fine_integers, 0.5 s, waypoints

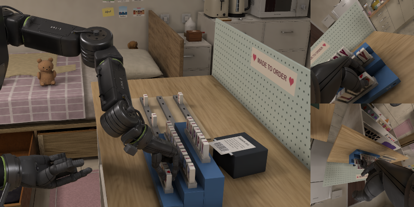R 450 -297 227, 94 22 26, 2 70 -71, 29, tips 12 11 104, 12 68 105, 5 37 62, -9 34 56, -18 33 50. L 597 -57 67, 13 1 -99, -94 -32 -13, 7, tips 13 -29 104, 21 -47 106, 5 -49 105, -9 -36 47, -19 -35 43. Base. Camera 650 -930 627, -9 92 -38, 99 10 1
45012,-29724,22669,-6709,11469,-5009,2888,1231,1081,10431,1247,6775,10541,528,3682,6236,-852,3387,5555,-1835,3284,5015,59750,-5726,6722,-24831,17764,-1586,680,1279,-2860,10357,2074,-4738,10620,535,-4863,10462,-881,-3592,4732,-1857,-3481,4343,0,0,0

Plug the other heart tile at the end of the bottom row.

45344,-29743,22496,-6714,11507,-4994,2913,1236,1078,10432,1250,6793,10542,530,3687,6172,-856,3403,5506,-1816,3280,5018,59861,-5629,6820,-24873,17789,-1451,0,2092,-7336,6974,1265,-1864,8981,383,-2522,8982,-884,-3630,4672,-1852,-3480,4256,-7,11,0
